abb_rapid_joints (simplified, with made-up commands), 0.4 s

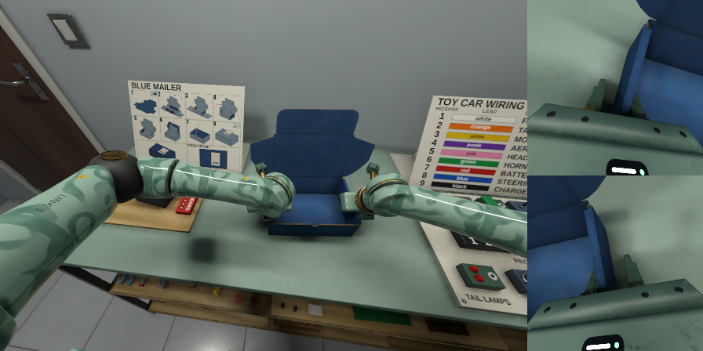R joints 77 46 -90 107 64 -76 84, 551 -196 824, 49 6 -87, 14 -99 1, 31. L joints 82 17 -98 100 76 -104 132, 512 53 823, 46 11 -88, 19 -98 -3, 33. Torso joints 283. Base. Head 8 46. Camera 165 12 1320, 69 10 -71, 14 -99 0
T_ROB_R: MoveAbsJ [76.9,46.0,-90.1,106.9,64.4,-75.7,84.5], v10, fine, tool0;
T_ROB_R: g_MoveTo 31.4;
T_ROB_L: MoveAbsJ [82.2,17.4,-98.5,100.2,75.8,-103.6,132.2], v10, fine, tool0;
T_ROB_L: g_MoveTo 32.9;
Set_torso [282.6];
Set_base [0.0,0.0,0.0];
Set_head [8.2,45.7];

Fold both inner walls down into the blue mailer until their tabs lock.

T_ROB_R: MoveAbsJ [75.5,46.0,-90.4,106.4,60.8,-74.3,84.9], v20, fine, tool0;
T_ROB_R: g_MoveTo 30.8;
T_ROB_L: MoveAbsJ [81.3,16.9,-99.7,99.4,73.0,-103.4,132.8], v20, fine, tool0;
Set_torso [281.1];
